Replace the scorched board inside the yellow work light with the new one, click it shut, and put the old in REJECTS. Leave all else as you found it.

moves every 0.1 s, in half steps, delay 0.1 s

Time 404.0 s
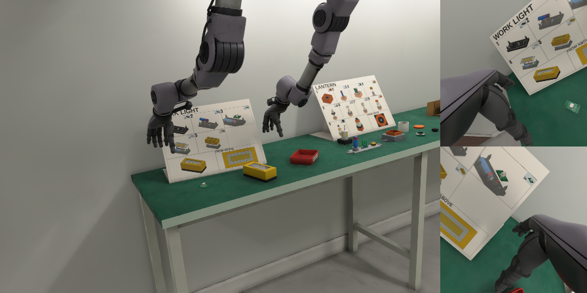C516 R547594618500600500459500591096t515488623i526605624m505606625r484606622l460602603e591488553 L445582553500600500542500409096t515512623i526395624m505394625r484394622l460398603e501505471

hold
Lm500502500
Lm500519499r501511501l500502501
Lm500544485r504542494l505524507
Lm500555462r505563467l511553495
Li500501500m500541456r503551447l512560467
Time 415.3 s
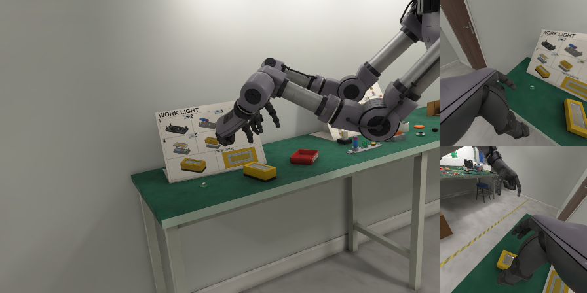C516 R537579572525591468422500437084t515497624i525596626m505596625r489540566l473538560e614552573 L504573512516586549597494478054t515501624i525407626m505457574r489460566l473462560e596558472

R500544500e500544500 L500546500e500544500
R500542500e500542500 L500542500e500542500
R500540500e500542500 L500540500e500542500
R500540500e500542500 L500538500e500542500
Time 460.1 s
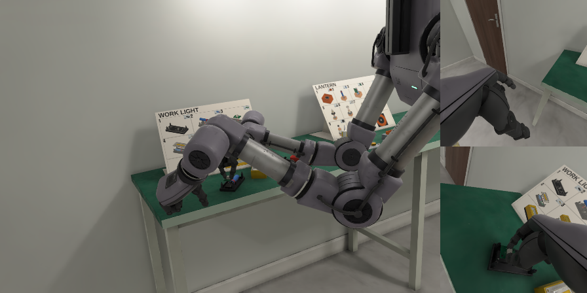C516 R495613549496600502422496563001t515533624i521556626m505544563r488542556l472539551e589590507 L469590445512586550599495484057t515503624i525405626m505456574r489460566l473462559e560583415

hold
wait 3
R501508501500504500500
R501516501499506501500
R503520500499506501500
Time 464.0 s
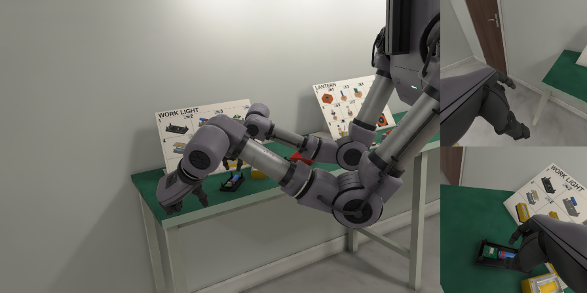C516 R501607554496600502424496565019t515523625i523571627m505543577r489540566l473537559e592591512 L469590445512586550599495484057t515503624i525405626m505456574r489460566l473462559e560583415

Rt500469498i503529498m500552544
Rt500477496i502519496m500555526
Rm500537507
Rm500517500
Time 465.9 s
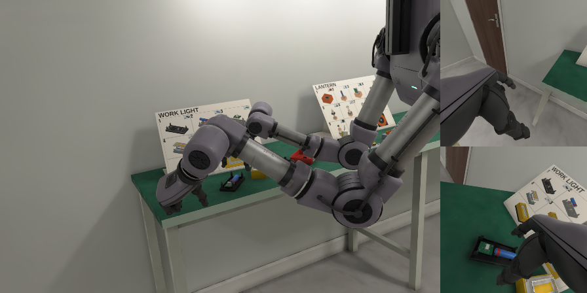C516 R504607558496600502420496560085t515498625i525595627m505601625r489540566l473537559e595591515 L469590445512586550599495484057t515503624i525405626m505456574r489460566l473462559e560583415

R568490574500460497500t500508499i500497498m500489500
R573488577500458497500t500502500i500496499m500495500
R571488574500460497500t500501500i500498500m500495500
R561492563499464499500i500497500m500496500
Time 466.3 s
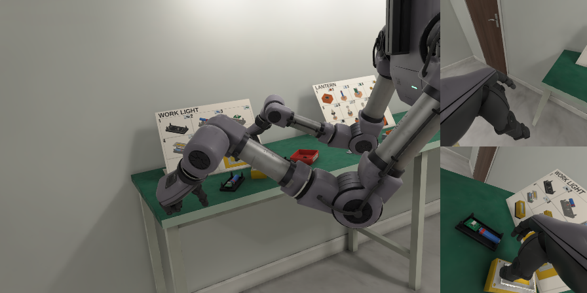C516 R518605573498600502407497535069t515506625i524590626m505590625r489540566l473537559e612589542 L469590445513586550599495484057t515503624i525405626m505456574r489460566l473462559e560583415

R543500544499474499500i500501500m500499500
R527508527497484500500t500506500i500498500m500499500r500500499l500500499
R512510513497492500500t500501500i500499500m500499500r500500501l500500501
Ri500501500m500499500
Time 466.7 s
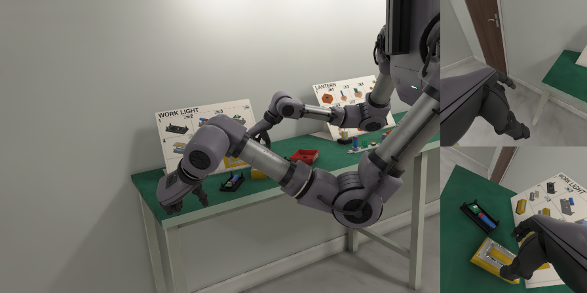C516 R526605581499600501402499519064t515509625i524589626m505587625r489540565l473537559e629575564 L469590445512586550599495484057t515503624i525405626m505456574r489460566l473462559e560583415

Rt500504500i500498500m500496500r500501500l500501500
Rt500499500m500499500r500501500l500501500
Rl500499500
Rm500502500l500499500
Rr500499500
hold
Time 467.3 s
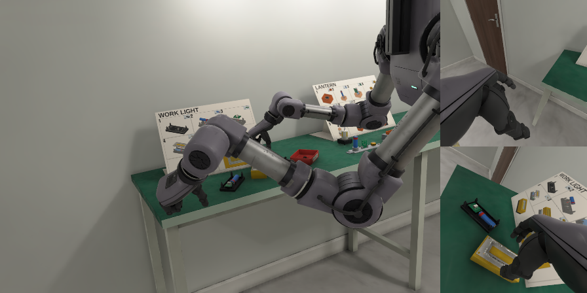C516 R526606581499600500402499519063t515508625i524587626m505586625r489540566l473537559e630574565 L469590445512586550599495484057t515503624i525405626m505456574r489460566l473462559e560583415

R500502500t500501500m500498500
R500514500t500504500i500497500m500495500
R500526500m500495500
R501530499t500504500i500497500m500495500
R501528499t500504500i500496500m500495500
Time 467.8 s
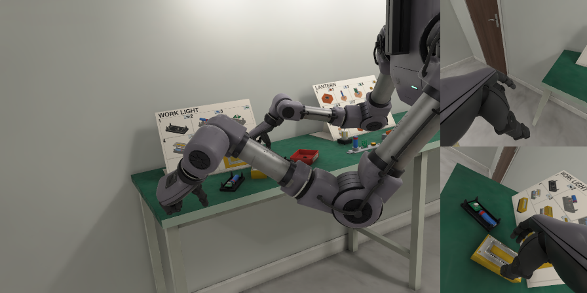C516 R526608581499600500402499519057t515511625i524584626m505582626r489540566l473537559e630575563 L469590445512586550599495484057t515503624i525405626m505456574r489460566l473462559e560583415

R500524500m500495500
R500518500t500504500i500496500m500495500
R499510499t500504500i500495500m500495500
Rt500504500i500495500m500495500
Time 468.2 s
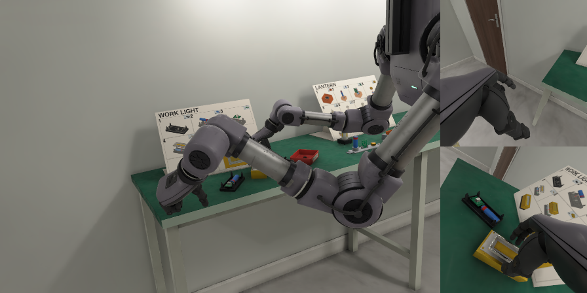C516 R526613581499600500402499519049t515515625i524580626m505576626r489540566l473537559e630578561 L469590445512586550599495484057t515503624i525405626m505456574r489460566l473462559e560583415

Rt500504500i499494500m500494500
Rt500504500i499494500m500494500
R501500501t500505500i499493500m500497500
Rt500500499i499493499m500500499
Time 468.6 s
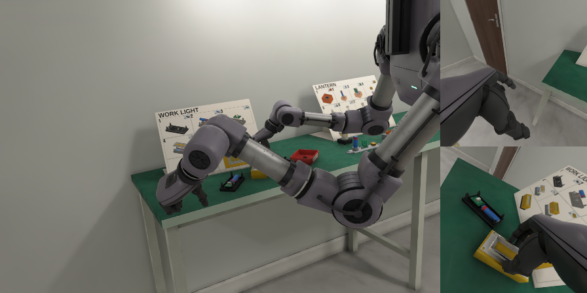C516 R526614581499600500402499519039t515518625i523573626m505571626r489540566l473537559e630578560 L469590445512586550599495484057t515503624i525405626m505456574r489460566l473462559e560583415

Ri499493499
Rt500504499i500497499m500497499
Rt501512499i500497499m500494499r500501499l500501499
Rt501518497i500495499m500492498r500500497l500500497
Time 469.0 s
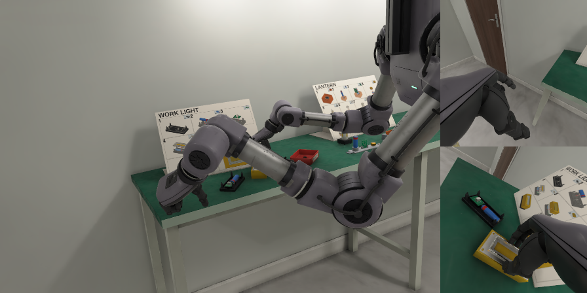C516 R526614581499600500402499519037t515517624i522568625m505571625r489540566l473537559e630578560 L469590445512586550599495484057t515503624i525405626m505456574r489460566l473462559e560583415

Rt501518497i499494499
Ri499493498m500491497r500500497l500500498
R500498500t501516497r500500497l500500498
R500486500r500500497l500500498
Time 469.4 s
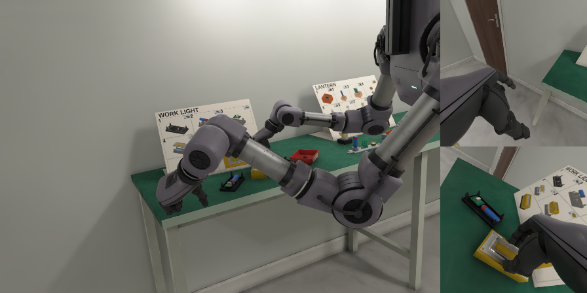C516 R526614581499600500402499519035t515520624i522569625m505571626r489540562l473538556e630578560 L469590445512586550599495484057t515503624i525405626m505456574r489460566l473462559e560583415

R499470499
R490456493500502500500r500501497l500501498
R478450482500504500500
R455466463500508500500
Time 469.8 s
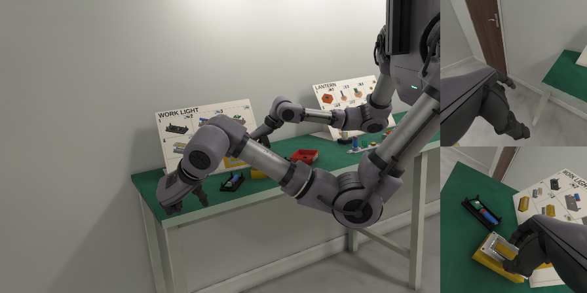C516 R526608581499600500402499519035t515520624i522569625m505571626r489540559l473538554e629577562 L469590445513586550599495484057t515503624i525405626m505456574r489460566l473462559e560583415

R434486443500510500500m500490497r500501498l500501498
R424498432500512500500
R422500430500514500500
R426500435500514500500t502516497r500501499l500501499
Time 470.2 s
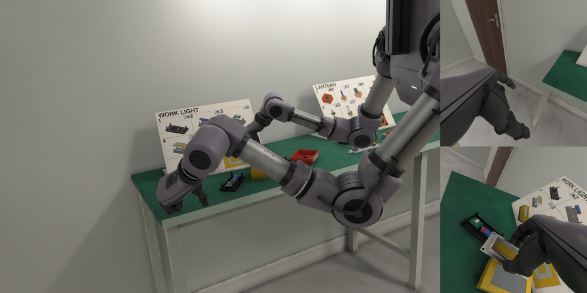C516 R512604569498600500404498527035t515520624i522569625m505571626r488542557l472539552e606588540 L469590445512586550599495484057t515503624i525405626m505456574r489460566l473462559e560583415

R429502438501512499500
R445516450501510499500
R463532466
R482542484500504500500
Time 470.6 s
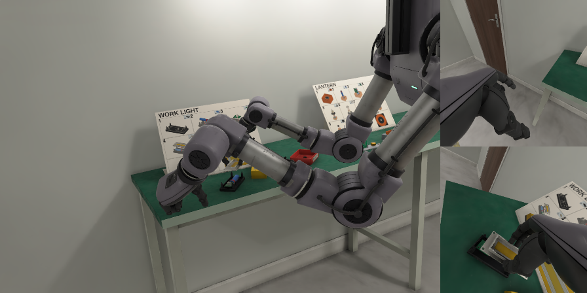C516 R500605558499600500406499534035t515520624i522569625m505571626r488543556l472540551e593589525 L469590445512586550599495484057t515503624i525405626m505456574r489460566l473462559e560583415

R494538497
R500524500
hold
hold
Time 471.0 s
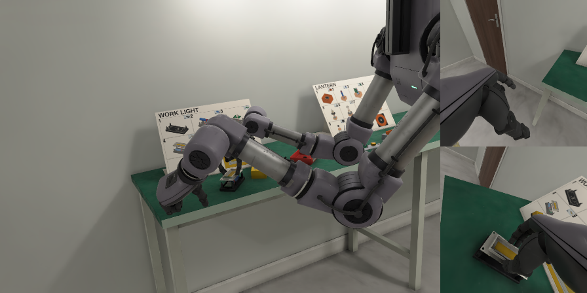C516 R498612556499600500407499536035t515520624i522569625m505571626r488543556l472540551e593590521 L469590445512586550599495484057t515503624i525405626m505456574r489460566l473462559e560583415

hold
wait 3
R501502501503498500500
R501504501
R501508499
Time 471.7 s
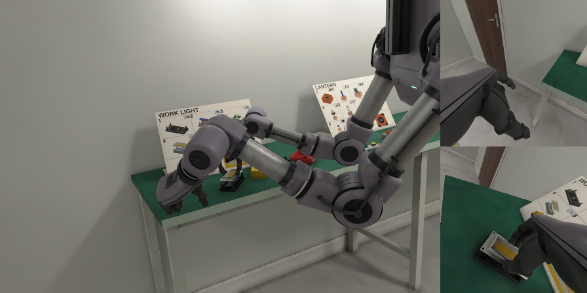C516 R498612556499600501407498536035t515520624i522569625m505571626r488543556l472540551e593590521 L469590445512586550599495484057t515503624i525405626m505456574r489460566l473462559e560583415

R500510500
R500512500i499493499m500489496
R500510500
hold
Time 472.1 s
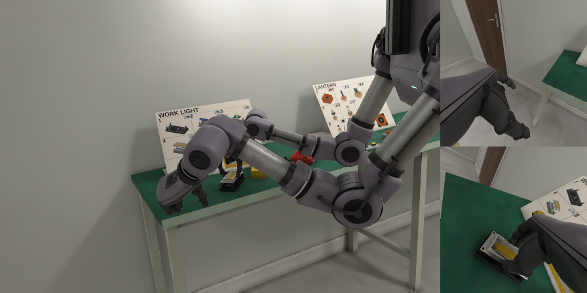C516 R498614556499600501406498535035t515520624i522569625m505571626r488543556l472540551e594590521 L469590445512586550599495484057t515503624i525405626m505456574r489460566l473462559e560583415

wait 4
R500502500t501508499i500497499m500495498
R500504500t500499500i500499500m500499500
R500502500i500501500m500501500
Rt500499500
R500500500i500502500m500502500
R500498500t500499500i500502500m500502500
R500496500t500495500i501506500m500506500
R500490500t500491500i501510500m500508500r500498505l500499504
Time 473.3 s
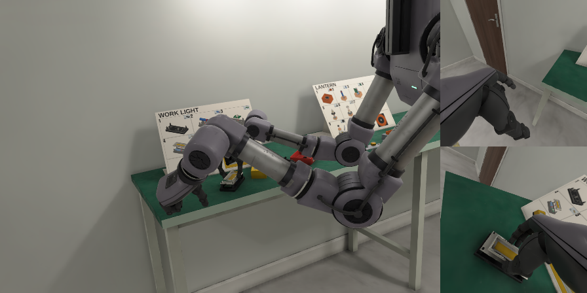C516 R498615556499600501406498535039t515518624i523571626m505572626r488543556l472540551e594590521 L469590445512586550599495484057t515503624i525405626m505456574r489460566l473462559e560583415

R500470500t500490500i501512500m500510500r500499505
R504452504500498500500t500490500i501512500m500510500r500499505l500499504
R524448524500494500500t500490500i501511500m500511500r500499505l500499504
R552460547500490497500t500490500i501511500m500511500r500499505l500499504
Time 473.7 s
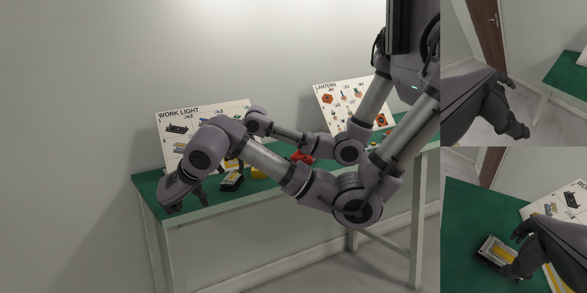C516 R498609556498600501406498535061t515507625i524583626m505583626r488541561l473539555e593590522 L469590445512586550599495484057t515503624i525405626m505456574r489460566l473462559e560583415

R572480564500488497500t500494500
R582492571499486499500t500498500
R585500571497486500500r500500501l500500501
R579502568497486500500
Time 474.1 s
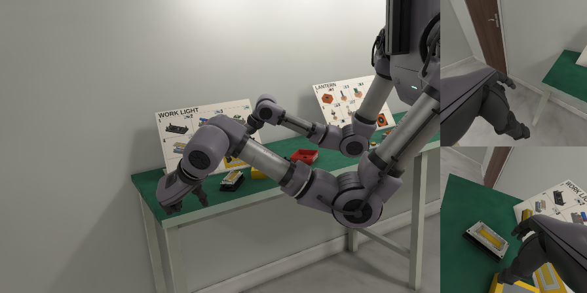C516 R511604568499600502404499527080t515498625i525594626m505594626r489540565l473538559e607588541 L469590445513586550599495484057t515503624i525405626m505456574r489460566l473462559e560583415

R567510558499488499500
R552522545499490499500
R529536525
R511538509
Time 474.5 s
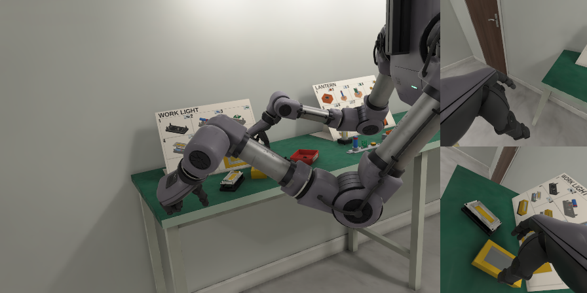C516 R525606580500600501402500518080t515499625i525594626m505594626r489540566l473538559e628577562 L469590445513586550599495484057t515503624i525405626m505456574r489460566l473462559e560583415

R499526499
hold
R501502501500500500500
R501500501
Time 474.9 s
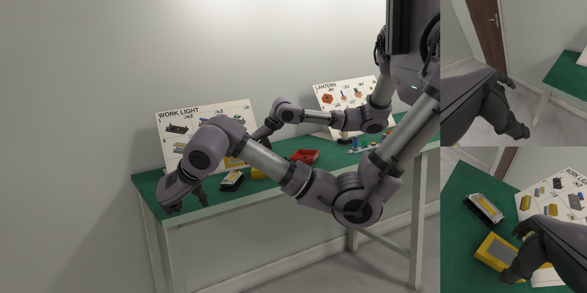C516 R526611581500600500402500518080t515499625i525594626m505594626r489540566l473538559e629577562 L469590445512586550599495484057t515503624i525405626m505456574r489460566l473462559e560583415

hold
hold
hold
hold
